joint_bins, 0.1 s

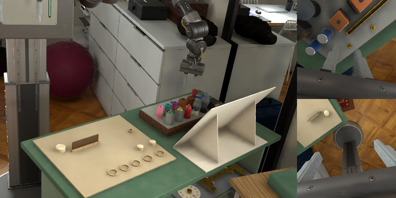R joints 131 11 -86 112 -84 41 -165, 382 -54 509, 0 0 -100, 0 -100 0, 110. L joints 30 101 -73 89 -48 10 -132, 215 731 135, -1 1 -100, -58 -81 0, 31. Torso joints 889. Base. Camera 1734 -133 925, -82 36 -46, 34 93 12

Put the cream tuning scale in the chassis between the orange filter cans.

128 128 128 128 128 128 128 255 132 126 132 141 123 120 162 70 128 128 128 128
